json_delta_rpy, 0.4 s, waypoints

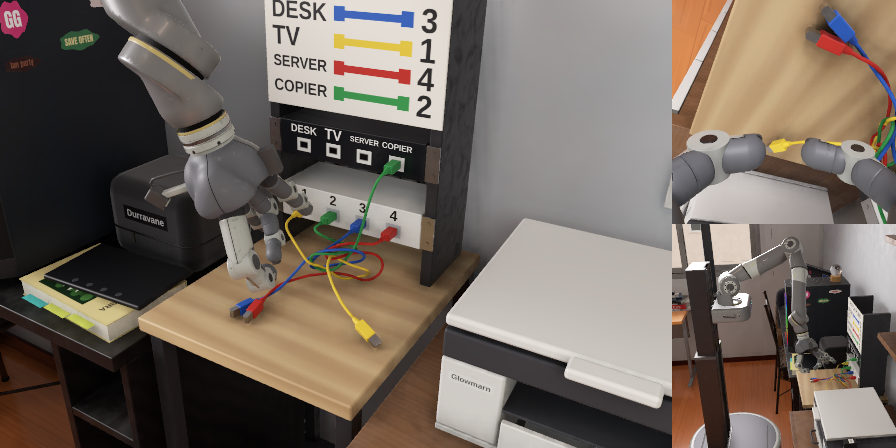R 476 -288 101, 21 -28 -94, 88 46 6, 24, tips 0 -25 158, 30 118 163, 0 22 160, -30 125 157. Camera -58 -725 495, 76 49 -44, 54 -84 0

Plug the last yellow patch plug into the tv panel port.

{"arm": {"position": {"x": -5.1, "y": -63.0, "z": -9.9}, "rotation": {"roll": 3.5, "pitch": 1.5, "yaw": -24.9}, "thumb": {"thumb_x": 0.0, "thumb_y": 0.1, "thumb_z": 0.0}, "index": {"index_x": 0.0, "index_y": 6.7, "index_z": -6.2}, "middle": {"middle_x": 0.0, "middle_y": -0.1, "middle_z": 0.1}, "ring": {"ring_x": 0.0, "ring_y": 0.1, "ring_z": -0.1}}}
